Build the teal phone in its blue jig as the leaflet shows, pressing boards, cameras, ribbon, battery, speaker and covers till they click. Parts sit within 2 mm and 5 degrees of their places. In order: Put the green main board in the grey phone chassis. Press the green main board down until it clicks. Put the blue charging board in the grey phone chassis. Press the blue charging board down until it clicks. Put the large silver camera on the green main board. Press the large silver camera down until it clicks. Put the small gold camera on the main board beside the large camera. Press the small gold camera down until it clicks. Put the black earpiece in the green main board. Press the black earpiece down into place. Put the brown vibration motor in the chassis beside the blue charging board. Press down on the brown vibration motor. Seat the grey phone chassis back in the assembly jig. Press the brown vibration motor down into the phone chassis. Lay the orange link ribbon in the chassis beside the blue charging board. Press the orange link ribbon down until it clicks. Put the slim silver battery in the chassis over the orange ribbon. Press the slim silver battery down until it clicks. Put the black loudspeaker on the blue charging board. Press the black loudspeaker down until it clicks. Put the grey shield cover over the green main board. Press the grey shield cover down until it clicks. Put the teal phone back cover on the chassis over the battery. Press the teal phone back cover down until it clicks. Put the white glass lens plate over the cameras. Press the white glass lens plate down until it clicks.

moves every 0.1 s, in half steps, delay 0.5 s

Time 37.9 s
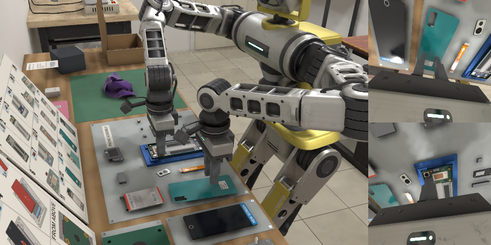C530 R483645458500600500471500596000e478566526 L515640424500600500470500595023e574573384

R500502500
R500494500
R501488502
R500486504
R499484517
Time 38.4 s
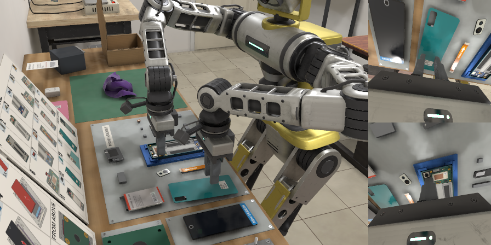C530 R483646458500600500471500596000e478567526 L515640424500600500470500595023e574573384

R497484533500500500523
R495488560
R492494582e483472574
R490498605e483472593
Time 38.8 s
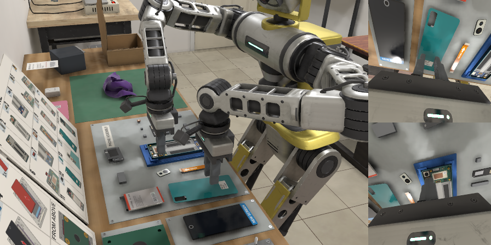C530 R484644458500600500471500596000e478566526 L515641424500600500470500595023e574573384

R490500620e484478611
R489500627e491486618
R488500625e501490619
R491500610e508496608
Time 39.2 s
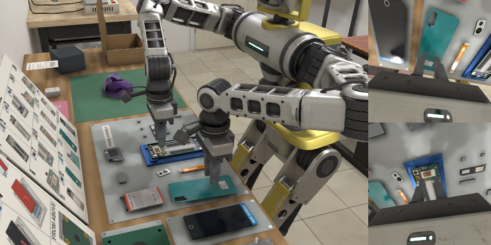C530 R483641468500600500471500596023e476563533 L515640424500600500470500595023e574573384

R492502590e511502590
R493506564e510502562
R495510541e506506536
R498512520
